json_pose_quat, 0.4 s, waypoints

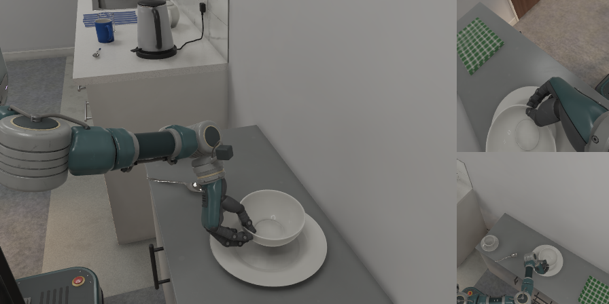R 594 -451 95, 70 -29 -65, -69 -49 -53, 0, tips 15 37 123, 20 48 123, 5 56 125, -13 50 121, -28 52 109. Camera 378 -995 680, 25 80 -54, 95 -30 1
{"arm": {"position": [0.594, -0.451, 0.095], "rotation": [0.080, -0.758, 0.501, -0.411], "gripper": 0.000, "thumb": [0.015, 0.037, 0.123], "index": [0.020, 0.048, 0.123], "middle": [0.005, 0.056, 0.125], "ring": [-0.013, 0.050, 0.121], "little": [-0.028, 0.052, 0.109]}}

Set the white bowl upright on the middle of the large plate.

{"arm": {"position": [0.595, -0.449, 0.095], "rotation": [0.083, -0.757, 0.501, -0.412], "thumb": [0.020, 0.073, 0.103], "index": [0.019, 0.031, 0.113], "middle": [0.005, 0.042, 0.118], "ring": [-0.011, 0.045, 0.119]}}
